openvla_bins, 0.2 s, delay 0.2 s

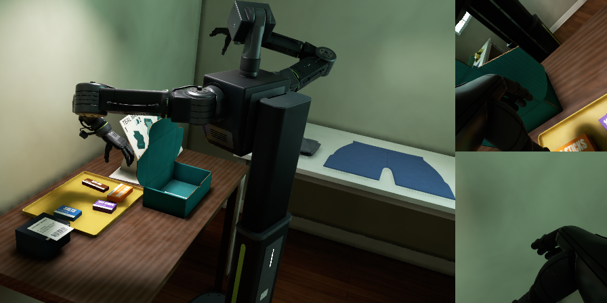R -44 -477 1934, -60 47 65, -51 -85 15, 81, tips 13 -10 103, 18 89 104, 3 90 105, -11 90 102, -24 88 86. L -404 37 1614, -6 87 48, -98 -13 13, 73, tips 13 3 104, 18 -82 105, 3 -82 105, -11 -83 102, -22 -79 90. Base. Camera 913, 13 -91 -40

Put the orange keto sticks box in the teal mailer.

128 128 128 128 128 128 255 128 128 128 128 128 128 128 128 128 128 128 128 128 128 128 127 145 148 137 135 132 230 128 128 128 128 128 128 128 128 128 128 128 128 128 128 128 128 128 128
